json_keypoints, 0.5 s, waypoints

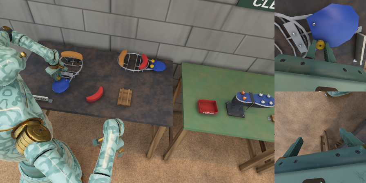R 339 -378 206, 0 0 -100, -1 100 0, 110. L 342 284 79, -1 0 -100, -96 -27 1, 23. Base. Camera 112 -686 1218, 43 40 -81, 78 -62 11
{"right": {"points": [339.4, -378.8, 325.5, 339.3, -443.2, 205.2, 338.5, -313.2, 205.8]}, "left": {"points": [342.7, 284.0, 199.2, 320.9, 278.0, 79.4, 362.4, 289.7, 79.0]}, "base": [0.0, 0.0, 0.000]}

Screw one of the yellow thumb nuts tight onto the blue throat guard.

{"right": {"points": [339.0, -378.4, 325.4, 339.0, -443.4, 205.5, 338.9, -313.4, 205.4]}, "left": {"points": [342.9, 283.9, 199.8, 315.6, 274.0, 80.1, 368.3, 293.4, 79.6]}}
